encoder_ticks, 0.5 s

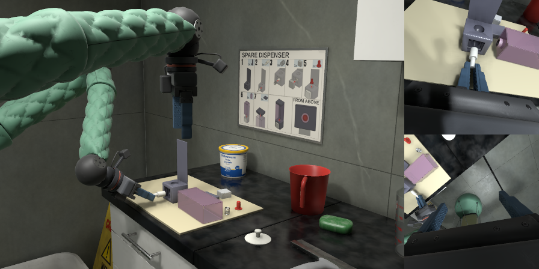R joints 136 44 -111 100 -57 97 -128, 705 -228 309, 0 0 -100, 0 -100 0, 110. L joints 125 27 -126 136 -128 91 132, 656 104 37, 78 31 -54, 37 -93 0, 9. Torso joints 476. Base. Camera 569 -1074 465, 21 96 -20, 98 -21 0
3595,2552,784,3189,1400,3151,591,110,3472,2358,616,3596,594,3087,3554,9,476,0,0,2048

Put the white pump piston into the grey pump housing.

3596,2552,784,3188,1400,3151,591,110,3466,2339,612,3591,584,3119,3580,7,476,0,0,2048
